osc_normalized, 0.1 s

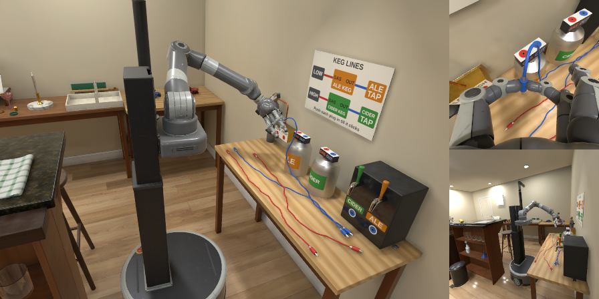R 643 142 1036, 66 -33 -68, -53 -84 -11, 7, tips 0 -17 157, 30 95 176, 0 13 160, -30 94 177. Base. Camera -102 -1113 1610, 28 84 -47, 95 -30 4

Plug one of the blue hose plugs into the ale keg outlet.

[0.012, -0.012, 0.006, -0.005, -0.008, 0.016, 1.00, 0.000, 0.000, 0.000, 0.000, 0.000, 0.000, 0.000, 0.000, 0.000, 0.000, 0.000, 0.000, 0.000, 0.000, 0.000]
